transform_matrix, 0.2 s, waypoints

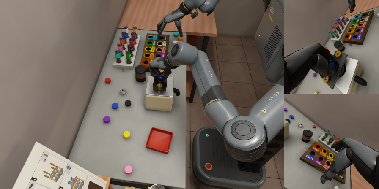R 489 -260 997, 0 0 -100, 100 0 0, 96, tips 17 -13 122, 29 106 123, 6 107 125, -18 107 121. L 508 46 976, -2 0 -100, -84 54 1, 16, tips 16 -29 124, 25 -62 124, 6 -62 124, -14 -43 56. Base. Camera 472 717 1642, 12 -64 -76, -99 -16 -2
right matrix: 0.001 1.000 0.004 0.489 1.000 -0.001 0.000 -0.260 0.000 0.004 -1.000 0.997; gripper: 0.096; thumb: 0.017 -0.013 0.122; index: 0.029 0.106 0.123; middle: 0.006 0.107 0.125; ring: -0.018 0.107 0.121
left matrix: -0.540 -0.841 -0.015 0.508 -0.841 0.540 0.001 0.046 0.007 0.014 -1.000 0.976; gripper: 0.016; thumb: 0.016 -0.029 0.124; index: 0.025 -0.062 0.124; middle: 0.006 -0.062 0.124; ring: -0.014 -0.043 0.056
base: 0.000 0.000 0.000

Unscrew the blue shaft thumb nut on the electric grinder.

right matrix: 0.000 1.000 0.000 0.490 1.000 0.000 0.000 -0.260 0.000 0.000 -1.000 0.996
left matrix: -0.143 -0.990 -0.004 0.510 -0.990 0.143 0.001 0.045 0.000 0.004 -1.000 0.974; gripper: 0.002; thumb: 0.020 -0.052 0.116; index: 0.024 -0.053 0.121; middle: 0.006 -0.052 0.120; ring: -0.013 -0.042 0.056
base: 0.000 0.000 0.001
